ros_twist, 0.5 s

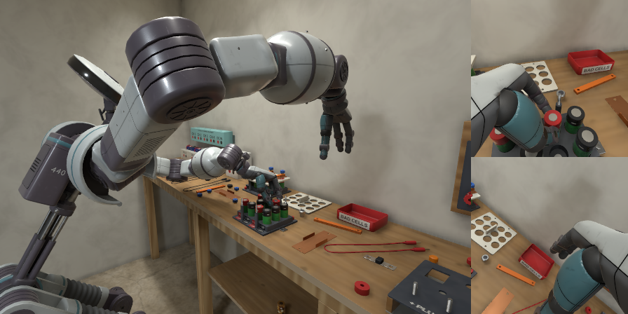R 583 -637 312, 0 0 -100, 100 0 0, 119, tips 21 -14 152, 30 130 154, 6 130 155. L 604 -392 74, -9 -51 -85, -99 17 1, 11, tips 22 -39 153, 23 -85 155, 9 -56 79. Base. Camera -193 -966 464, 70 69 -20, 70 -72 -3

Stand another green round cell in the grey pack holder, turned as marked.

right_twist: {linear: {x: 0.000, y: 0.000, z: 0.000}, angular: {x: 0.00, y: 0.00, z: 0.00}}
right_gripper: {position: 0.119}
right_thumb: {thumb_x: 0.000, thumb_y: 0.000, thumb_z: 0.000}
right_index: {index_x: 0.000, index_y: 0.000, index_z: 0.000}
right_middle: {middle_x: 0.000, middle_y: 0.000, middle_z: 0.000}
left_twist: {linear: {x: 0.000, y: 0.000, z: 0.000}, angular: {x: 0.00, y: 0.00, z: 0.00}}
left_gripper: {position: 0.016}
left_thumb: {thumb_x: -0.005, thumb_y: 0.035, thumb_z: 0.006}
left_index: {index_x: -0.004, index_y: -0.033, index_z: 0.006}
left_middle: {middle_x: 0.000, middle_y: 0.000, middle_z: 0.000}
cmd_vel: {linear: {x: 0.000, y: 0.000}, angular: {z: 0.000}}
